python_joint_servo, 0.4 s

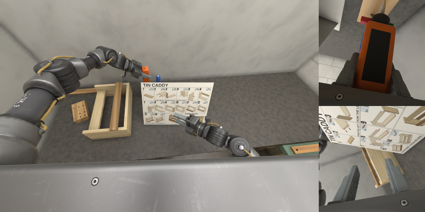R joints -11 33 -23 128 -26 -23 -60, 391 -106 194, 60 72 -34, -22 -26 -94, 44. L joints 75 16 -93 48 -37 28 53, 708 55 215, 18 -74 -65, 97 23 -1, 42. Torso joints 863. Base. Camera 119 -2 764, 53 -2 -85, -3 -100 0
right.servo_j([-0.200, 0.570, -0.398, 2.239, -0.460, -0.396, -1.056])
right.gripper.move(0.044)
left.servo_j([1.315, 0.281, -1.625, 0.838, -0.654, 0.495, 0.930])
left.gripper.move(0.042)
torso.move(0.863)
base.move(0.000, 0.000, 0.000)

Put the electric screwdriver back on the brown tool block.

right.servo_j([-0.201, 0.570, -0.398, 2.240, -0.460, -0.396, -1.057])
left.servo_j([1.312, 0.278, -1.629, 0.836, -0.654, 0.489, 0.927])
left.gripper.move(0.032)
